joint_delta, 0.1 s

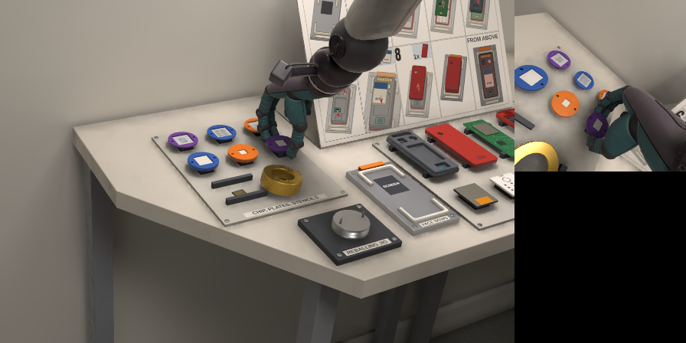R joints -11 61 -2 91 6 -10 -1, 643 97 23, 2 0 -100, 100 8 2, 41, tips 15 19 124, 24 75 126, 6 75 125, -10 40 64, -21 39 58. Torso joints 774. Base. Camera -221 682 608, 72 -46 -53, -49 -87 9

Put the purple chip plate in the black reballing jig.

R504479507541492447499485t501510499i499493499m500493499r500500497l501501498
